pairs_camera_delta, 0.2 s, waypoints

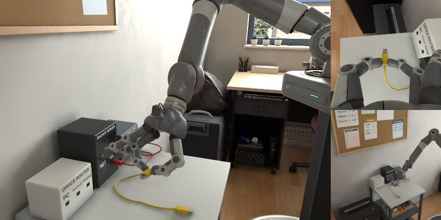R -45 158 702, -37 89 -26, -86 -22 46, 9, tips 0 -20 157, 30 123 159, 0 12 160, -30 126 155. Base. Camera 468, 1 -95 -30

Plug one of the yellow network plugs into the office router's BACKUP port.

position x=-15 y=+2 z=-5 rotation rx=-0.1 ry=+11.8 rz=+4.2 grip=-9 thumb thumb_x=+0 thumb_y=+17 thumb_z=-10 index index_x=+0 index_y=+4 index_z=-4 middle middle_x=+0 middle_y=-27 middle_z=-19 ring ring_x=+0 ring_y=+0 ring_z=+1
